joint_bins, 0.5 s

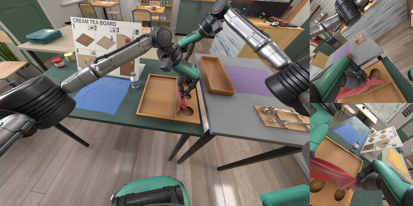R joints 94 40 -63 60 99 -84 -50, 642 -239 153, -2 -6 -100, 37 93 -7, 0, tips 17 40 126, 24 51 126, 8 50 127, -10 43 56, -22 42 51. L joints 88 3 -70 77 95 -70 -33, 453 -192 126, -3 -7 -100, 21 98 -7, 0, tips 15 -38 126, 25 -48 125, 8 -48 126, -10 -43 56, -22 -42 51. Torso joints 183. Base. Camera 171 -14 422, 62 -12 -77, -15 -99 3

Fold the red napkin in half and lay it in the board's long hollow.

133 93 111 109 118 142 141 0 128 128 128 128 128 128 128 128 128 128 128 128 128 128 128 107 168 138 150 137 127 102 0 128 128 128 128 128 128 128 128 128 128 128 128 128 128 128 128 128 128 128
